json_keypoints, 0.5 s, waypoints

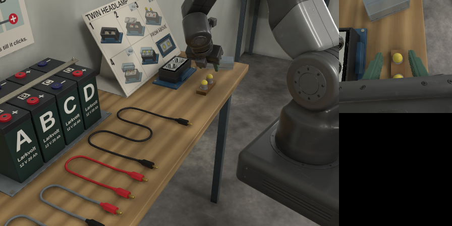R 495 -213 82, 19 -61 -77, -96 -29 0, 48. Base. Camera -95 657 585, 55 -62 -56, -75 -66 0
{"arm": {"points": [472.3, -139.8, 174.6, 527.1, -202.5, 81.8, 462.2, -222.5, 81.8]}, "base": [0.0, 0.0, 0.000]}

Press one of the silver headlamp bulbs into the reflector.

{"arm": {"points": [469.4, -142.8, 167.6, 521.1, -206.4, 74.7, 461.9, -224.6, 74.9]}}
